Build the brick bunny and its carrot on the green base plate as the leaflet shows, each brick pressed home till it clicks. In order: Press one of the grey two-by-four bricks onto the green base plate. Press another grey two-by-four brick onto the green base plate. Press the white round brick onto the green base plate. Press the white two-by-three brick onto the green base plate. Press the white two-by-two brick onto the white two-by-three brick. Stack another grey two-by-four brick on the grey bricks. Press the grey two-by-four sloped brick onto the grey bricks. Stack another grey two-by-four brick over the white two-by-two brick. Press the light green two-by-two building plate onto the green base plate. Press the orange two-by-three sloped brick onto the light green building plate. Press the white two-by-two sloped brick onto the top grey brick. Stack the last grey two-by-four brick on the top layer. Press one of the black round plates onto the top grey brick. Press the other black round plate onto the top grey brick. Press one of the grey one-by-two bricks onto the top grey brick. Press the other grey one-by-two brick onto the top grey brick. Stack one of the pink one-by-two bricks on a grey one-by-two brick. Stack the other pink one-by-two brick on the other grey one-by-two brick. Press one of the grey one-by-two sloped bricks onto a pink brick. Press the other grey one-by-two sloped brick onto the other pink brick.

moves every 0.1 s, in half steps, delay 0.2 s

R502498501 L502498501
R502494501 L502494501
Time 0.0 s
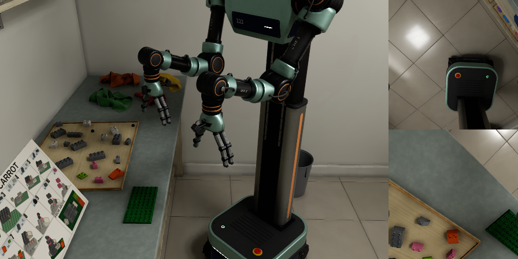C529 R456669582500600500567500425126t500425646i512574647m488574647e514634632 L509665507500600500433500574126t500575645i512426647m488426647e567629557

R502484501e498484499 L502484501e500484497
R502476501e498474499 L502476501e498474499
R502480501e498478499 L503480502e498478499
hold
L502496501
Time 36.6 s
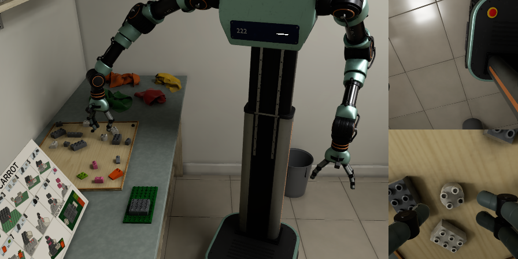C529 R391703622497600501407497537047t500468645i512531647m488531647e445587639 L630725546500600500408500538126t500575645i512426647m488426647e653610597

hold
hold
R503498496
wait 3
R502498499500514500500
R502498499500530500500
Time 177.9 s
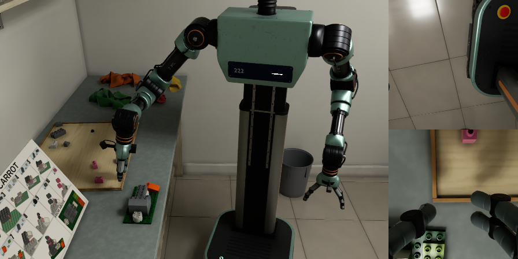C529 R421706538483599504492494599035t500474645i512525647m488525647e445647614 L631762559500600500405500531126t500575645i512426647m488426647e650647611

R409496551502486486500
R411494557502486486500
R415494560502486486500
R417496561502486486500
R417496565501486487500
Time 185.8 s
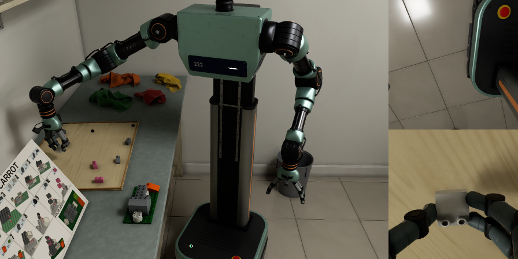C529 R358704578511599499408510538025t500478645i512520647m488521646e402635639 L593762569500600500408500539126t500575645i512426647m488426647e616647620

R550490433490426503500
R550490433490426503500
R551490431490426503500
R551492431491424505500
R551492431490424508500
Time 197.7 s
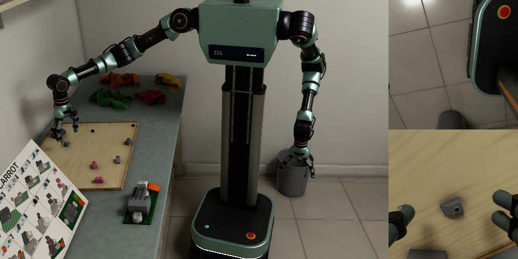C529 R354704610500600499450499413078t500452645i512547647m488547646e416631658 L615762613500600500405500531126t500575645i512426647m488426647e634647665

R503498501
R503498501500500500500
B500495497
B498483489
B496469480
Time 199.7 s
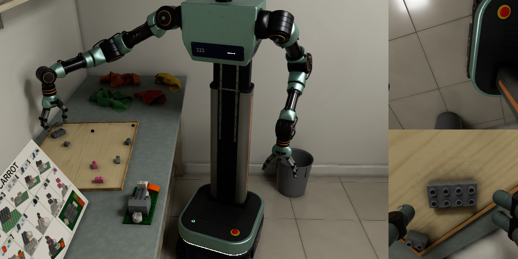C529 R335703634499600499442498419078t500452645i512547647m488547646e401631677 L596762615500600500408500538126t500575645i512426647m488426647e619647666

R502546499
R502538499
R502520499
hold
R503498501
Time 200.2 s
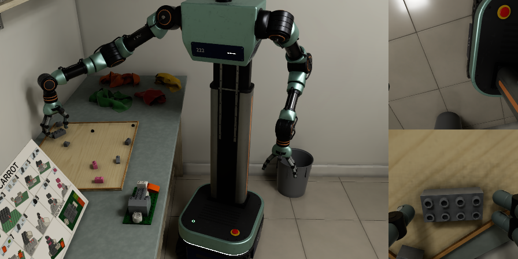C529 R335714634500600499442499419078t500452645i512547647m488547646e403636671 L596762615500600500408500538126t500575645i512426647m488426647e619647666

hold
hold
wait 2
R502494499
hold
hold
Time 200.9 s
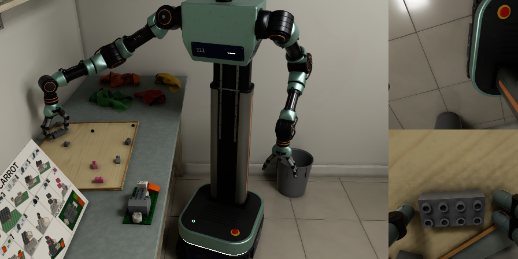C529 R335714634499600499442499419078t500452645i512547647m488547646e403636671 L596762615500600500408500538126t500575645i512426647m488426647e619647666

R503498501
hold
hold
R501500502500502500500
hold
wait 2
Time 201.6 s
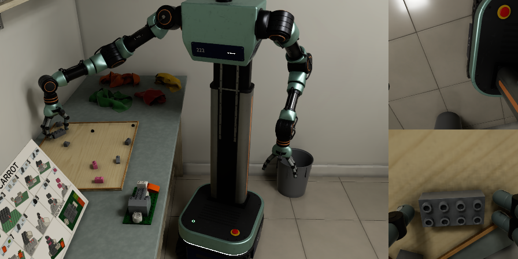C529 R335714634499600499441499419078t500452645i512547647m488547646e403636671 L596762615500600500408500538126t500575645i512426647m488426647e619647666

hold
Rt500506500i500496500m500495500
hold
Ri500496500m500495500
Rt500505500i500495500m500495500
Rt500504500m500495500
Rt500504500i500495500m500495500
Rt500505500i500495500m500495500
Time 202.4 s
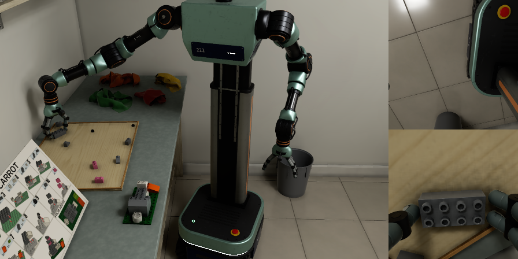C529 R335714634499600499441499419066t500459645i512542647m488541646e403636671 L596762615500600500408500538126t500575645i512426647m488426647e619647666

Rt500500499i500495500m500500501
Rt500501500i500499500m500499500
Rt500511499i500492499m500491499
Rt500523495i500485497m500483497
Rt500529492i500478495m500478495
R504482498
R507458496500498500500t500529492i500477495m500477495
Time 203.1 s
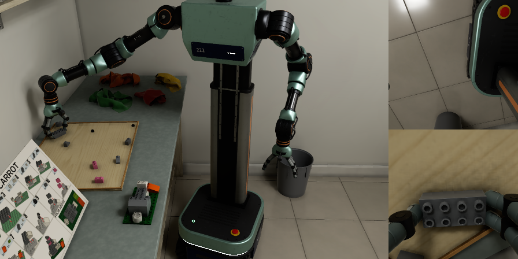C529 R335714634499600499441499419058t500463645i512538647m488538647e403636671 L596762615500600500408500538126t500575645i512426647m488426647e619647666

R524448478500484500500
R554462444500462500500
R577476420500446500500
R584482411500442500500
R585484409500440500500
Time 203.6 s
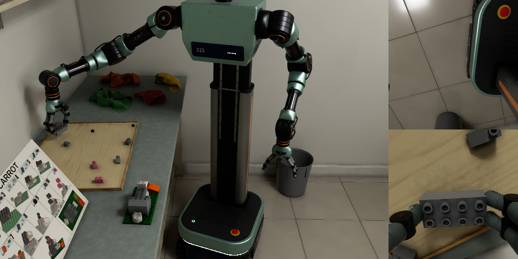C529 R345705623499600499463499407057t500463645i512538647m488538646e404636676 L596762615500600500408500538126t500575645i512426647m488426647e619647666

R585484409502440499500
R582484412502442499500
R586484410500442500500
R584484411500442500500
R582484412499442498500
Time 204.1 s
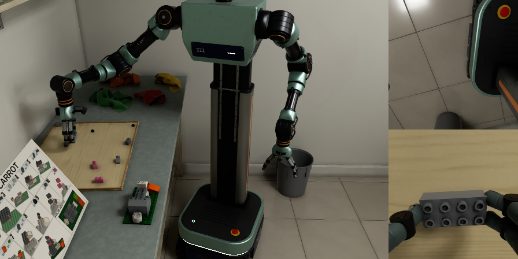C529 R367701597499600499519500402057t500463645i512538647m488538646e412647664 L596762615500600500408500538126t500575645i512426647m488426647e619647666

R584484411499442498500
R584484411500442500500
R582484412500442500500
R583486414500442500500
R585486413500440500500
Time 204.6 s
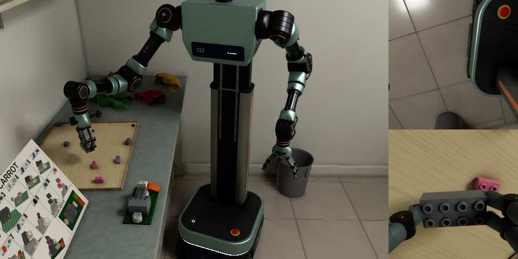C529 R389697572500600499569499427057t500463645i512538647m488538646e426655641 L596762615500600500408500538126t500575645i512426647m488426647e619647666

R582484412500440500500
R580484416500442500500
R580484416499444498500
R567486430499452498500
R550490450498464501500
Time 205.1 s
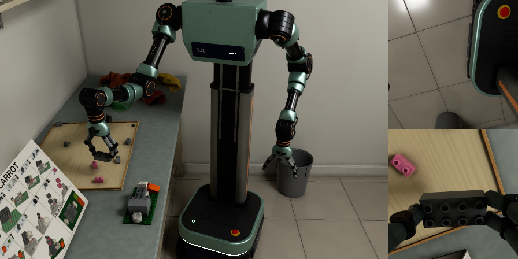C529 R411694548501600500597499475057t500463645i512538647m488538646e443652618 L596762615500600500408500538126t500575645i512426647m488426647e619647666

R529494473498480501500
R511496492
hold
hold
hold
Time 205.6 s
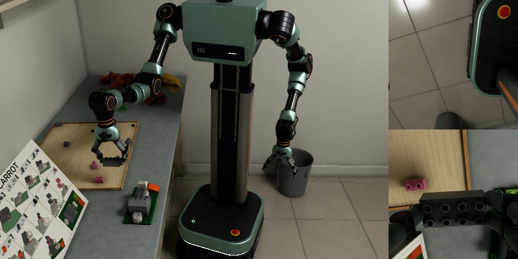C529 R419692540501600500600499493057t500463645i512538647m488538646e448649612 L596762615500600500408500538126t500575645i512426647m488426647e619647666

hold
R497500504
hold
hold
hold
R501498502500498500500 B501504500
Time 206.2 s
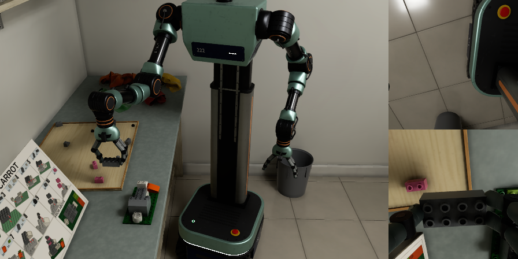C529 R418693540501600500600499492057t500463645i512538647m488538646e448649612 L596762615500600500408500538126t500575645i512426647m488426647e619647666

B506516499
B511530499
B515540499
B514541499
B512535498
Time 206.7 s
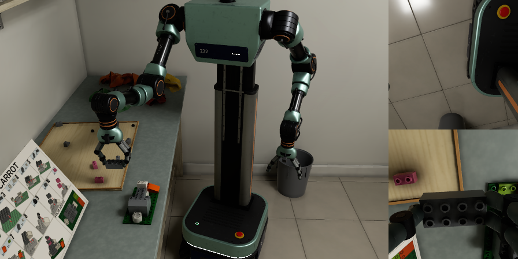C529 R424693535502600500600498493057t500463645i512538647m488538646e453649607 L602762609501600500408501538126t500575645i512426647m488426647e624647661

B507519499
hold
R484500513
hold
hold
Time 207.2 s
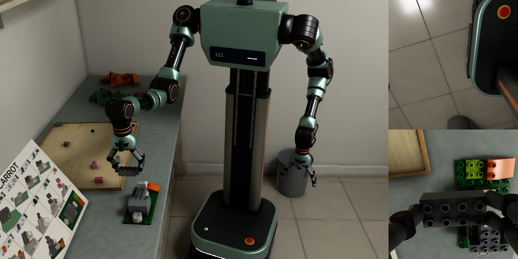C529 R434693525501600500600499493057t500463645i512538647m488538646e464649597 L613762599500600501408500539126t500575645i512426647m488426647e635647650

hold
hold
hold
hold
hold
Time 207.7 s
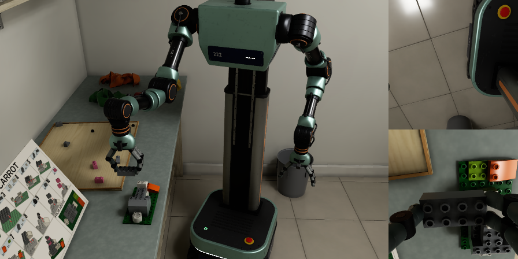C529 R434693525501600500600499493057t500463645i512538647m488538646e464649597 L612762599500600501408500539126t500575645i512426647m488426647e635647650

hold
R505480497
R511466492
R526480472
R543504454
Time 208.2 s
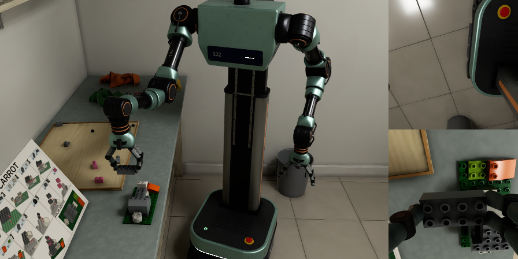C529 R434690525501600500600499493057t500463645i512538647m488538646e464648597 L612762600500600500408500539126t500575645i512426647m488426647e635647650

R553512443
R549512448
R540508460
R525504475
R512502489
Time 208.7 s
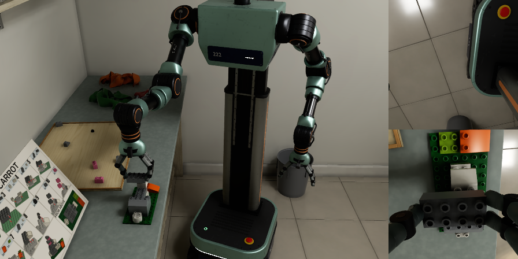C529 R447692511501600500600499492057t500463645i512538647m488538646e470638586 L612762600500600501408500539126t500575645i512426647m488426647e635647650

hold
hold
R500516500499502498500
R499532498
R498532501
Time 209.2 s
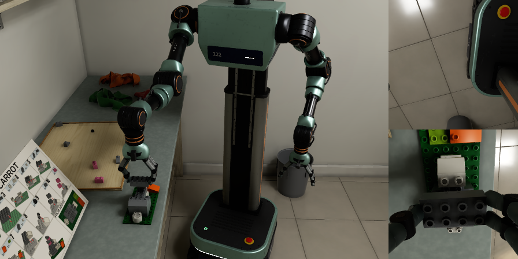C529 R448694509502600500600498492057t500463645i512538647m488538646e471637585 L612762600500600500408500539126t500575645i512426647m488426647e635647650

R499522503
R500510504
hold
hold
hold
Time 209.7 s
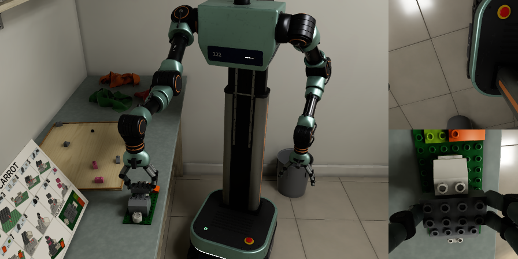C529 R448699509502600500600498492057t500463645i512538647m488538646e470637585 L612762600500600500408500539126t500575645i512426647m488426647e635647650

R497498504
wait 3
R499498503
R499502503
R499508503
R499514503
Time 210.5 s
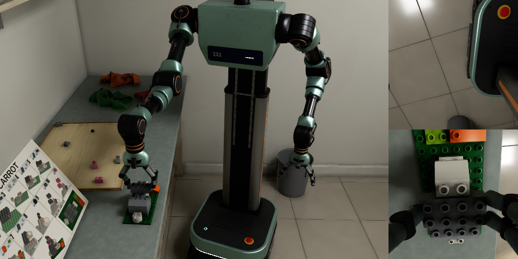C529 R448699509502600500600498492057t500463645i512538647m488538646e470637585 L612762600500600500408500539126t500575645i512426647m488426647e635647650

R500520504
R500522504
R500520504
R500518504
R500514504
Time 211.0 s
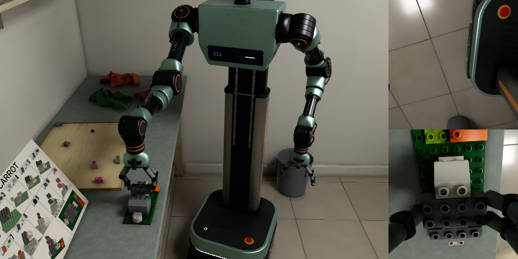C529 R448701509501600499600498492057t500463645i512538646m488538646e470636585 L612762600500600500408500539126t500575645i512426647m488426647e635647650

R499508503
R499504503
R499502503
hold
R499502503
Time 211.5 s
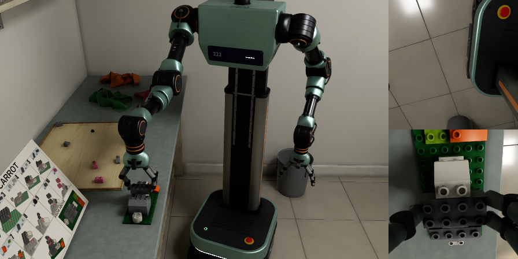C529 R448700509502600500600498492057t500463645i512538646m488538646e470636585 L612762600500600500408500539126t500575645i512426647m488426647e635647650

hold
hold
R499498503
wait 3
Rt500517497i500486498m500486498
Rt500503500i500498500m500498500
Rt500499500i500501500m500501500
Rt500498500i500502500m500502500
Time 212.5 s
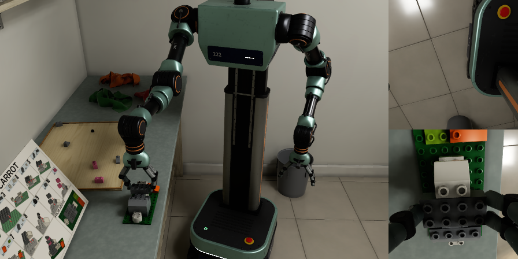C529 R448700509502600500600498492061t500461645i512539647m488539646e470637585 L612762600500600500408500539126t500575645i512426647m488426647e635647650

Rt500497500i500503500m500503500
Rt500494500i500505500m500505500
Rt500494500i500505500m500505500
Rt500496500i500503500m500503500
Ri500501500m500501500
hold
R501492502
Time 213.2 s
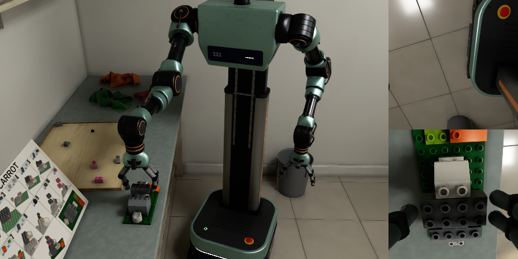C529 R448700509502600500600498492072t500455645i512544647m488544647e470637585 L612762600500600500408500539126t500575645i512426647m488426647e635647650

R501478502
R501472502
R499482503
hold
hold
hold
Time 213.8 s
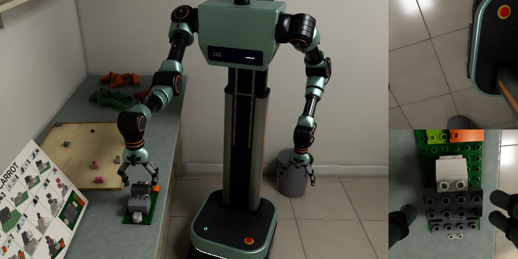C529 R448696509502600500600498492072t500455645i512544647m488544647e470637585 L612762600500600500408500539126t500575645i512426647m488426647e635647650

Rt500497501i500503501m500503501
Rt500489503i500512502m500512502
Rt500480502i500520501m500517501
Rt500477500i500520500m500525499
Rt500480498i500519498
Rt500489498m500513498
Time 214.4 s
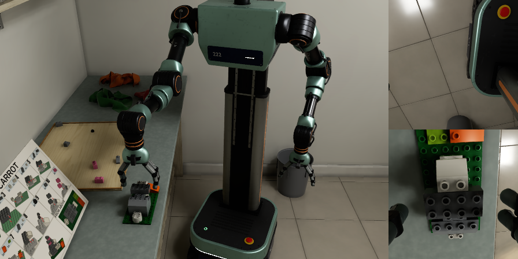C529 R448696509502600500600498492109t500436648i512562648m488561648e470637585 L612762600500600500408500539126t500575645i512426647m488426647e635647650

Rt500495498
Rt500499499
R501496502t500502500i500498500m500497500
R501474502t500511500i500489500m500488500
R500448504500502500500t500512500i500489500m500488500
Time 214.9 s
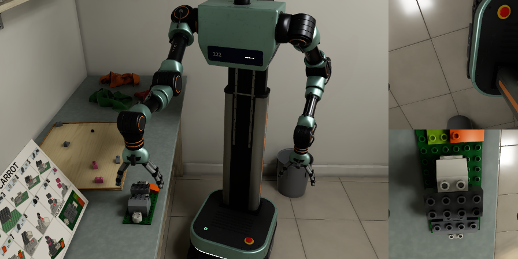C529 R448696509502600500600498492126t500426645i512573647m488574646e470637585 L612762600500600500408500539126t500575645i512426647m488426647e635647650

R496450523501524502500t500511500i500490500m500489500
R492468548501554502500t500507500i500490500m500489500
R488494561500570500500t500506500i500490500m500488500
R486510565500574500500t500505500i500490500m500489500
R485518568502576499500t500506499i500490499m500489498
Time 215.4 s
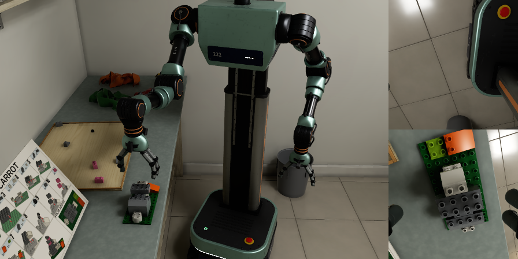C529 R447687515501600499594499465100t500440646i512558647m488556647e471642589 L612762600500600500408500539126t500575645i512426647m488426647e635647650

R486518567502578499500t500507500i500490498m500488494
R486516565501578502500t500508500i500489493m500488489
R486518567500580500500t500508500i500487488m500487486
R486518567500578500500t500509496i500487486m500489489
R486518567500578500500t500509493i500489490m500490494
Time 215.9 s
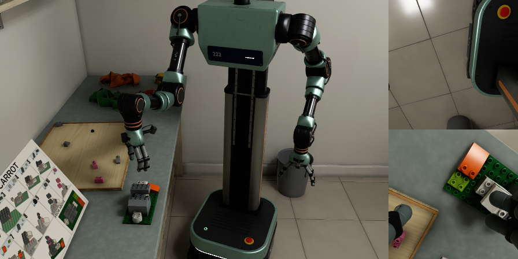C529 R443692535500600498539499408068t500451646i512538641m488535636e471658606 L612762600500600500408500539126t500575645i512426647m488426647e635647650

R486518565500576500500t500509489i500490495m500490498
R486518562500572500500t500512487i500491499m500495500
R492526543500552500500t500510490i500494499m500495500
R496538525500530500500t500508495i500495500m500497500
R499528510500512500500t500506499m500497500
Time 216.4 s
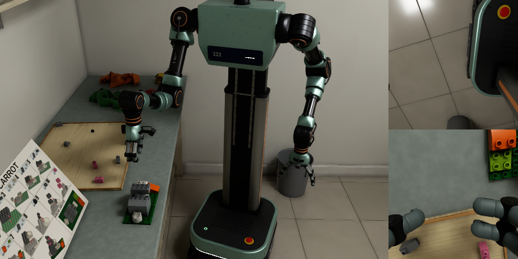C529 R440697551499600498477498403040t500467633i512524631m488523631e469665619 L612762600500600500408500539126t500575645i512426647m488426647e635647650

Rt500505500
R501500502t500506500i500499500
Rt500504499i500499499
Rt500502500i500499500
Rm500499500
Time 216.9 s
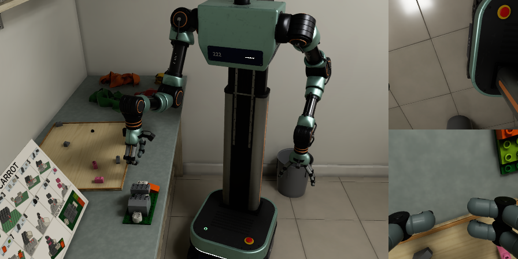C529 R440702552499600498469498405026t500477629i512520630m488520631e470667624 L612762600500600500408500539126t500575645i512426647m488426647e635647650

R500498500t500502499i500497499m500497499
Rt500502500i500501500m500501500
Ri500501500m500501500
R501498502
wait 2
R501496502 L500498500
R501488502e499490498 L500490500e500490500
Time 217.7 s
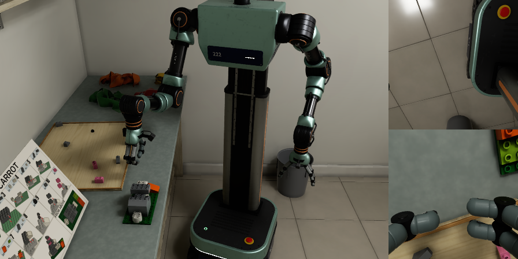C529 R440702552499600498469498405024t500479630i512520630m488520630e470667623 L612762600500600500408500539126t500575645i512426647m488426647e635647650

R500476500e499476498 L501476502e500476500
R500464500e497464499 L501464502e500464500
R501454502e497460499 L501454502e503458501
R501448502e496458497 L501448502e505454502
R501450502e497458499 L501450502e504454503
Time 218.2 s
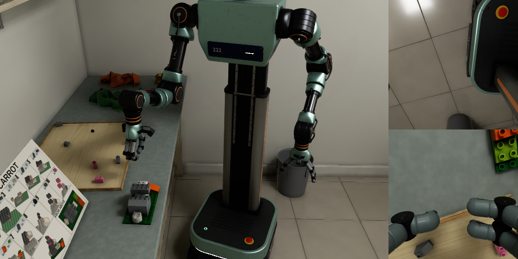C529 R440695552499600498469498405024t500479630i512520630m488520630e470660623 L612755600500600500408500539126t500575645i512426647m488426647e636640651

R499454503e497458499 L500456500e500458500
R499458503e498458501 L500460500e500460500
R501460502e498460501 L500460500e500460500
R501460502e500460500 L498460501e500460500
R501458502e500458500 L499458503e498460501
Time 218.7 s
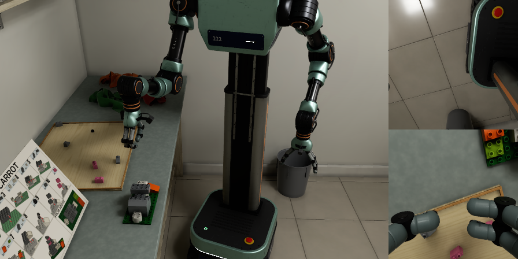C529 R440683552499600498469498405024t500479630i512520630m488520630e469650623 L612743600500600500408500539126t500575645i512426647m488426647e636630651

R501458502e497458499 L501458502e500460500
R501458502e498458501 L501458502e500460500
R501458502e498458501 L501458502e500460500
R501458502e498458501 L501460502e499460498
R499464503e498460501 L500464500e496464497
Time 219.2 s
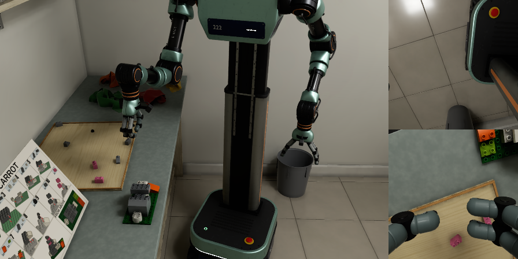C529 R440671552499600498469498405024t500479630i512520630m488520630e469637623 L612731600500600500408500539126t500575645i512426647m488426647e636617651

R499472503e499460503 L500472500e494468497
R501486502e501476502 L500486500e495482498
R500494500 L499494503
hold
hold
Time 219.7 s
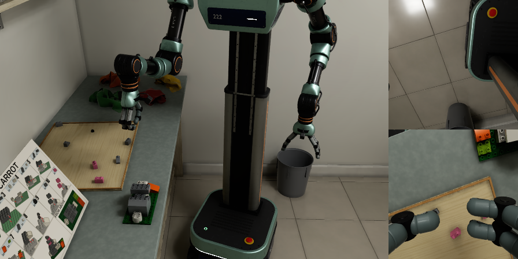C529 R440665552499600499469498405024t500479630i512520630m488520630e470629623 L612725600500600500408500539126t500575645i512426647m488426647e635610650

hold
R499498507
R496508525
R490518549
R485528572
R482534588
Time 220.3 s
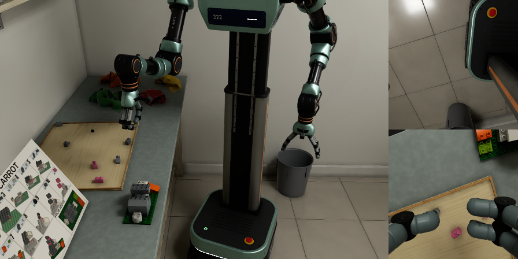C529 R439666554499600498469498405024t500479630i512520630m488520630e469630626 L612725600500600500408500539126t500575645i512426647m488426647e635610650

R481536595499500498500
R481536595
R480538593
R481538590
R482536592
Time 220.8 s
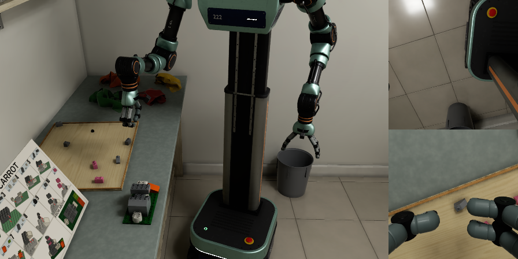C529 R434676580499600498469498405024t500479630i512520630m488520630e459631658 L612725600500600500408500539126t500575645i512426647m488426647e635610650

R481534590
R480536593
R481538590
R482536588
R481536590
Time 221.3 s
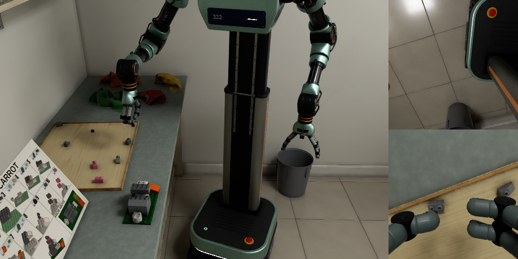C529 R430686603499600498469498405024t500479630i512520630m488520630e449620680 L612725600500600500408500539126t500575645i512426647m488426647e635610650

R482538592
R483536589
R481536590
R481536590
R481536590
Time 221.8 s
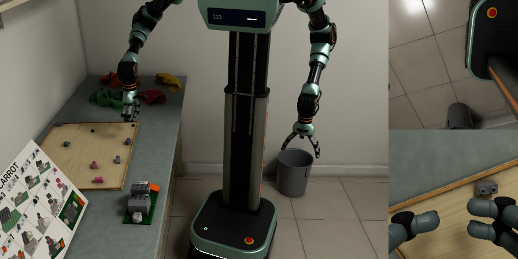C529 R425698630499600498469498405024t500479630i512520630m488520630e438597699 L612725600500600500408500539126t500575645i512426647m488426647e635610650

R483534585
R486528567502502499500
R490518544
R496508523
hold
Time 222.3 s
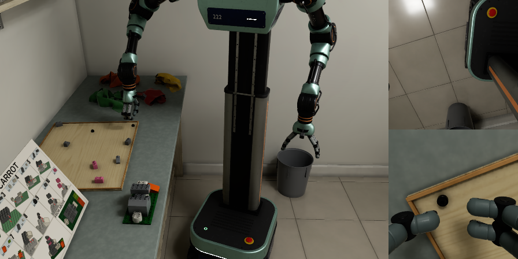C529 R421707652500600498468498405024t500479630i512520630m488520630e437589703 L612725600500600500408500539126t500575645i512426647m488426647e635610650

hold
hold
hold
R501498497
hold
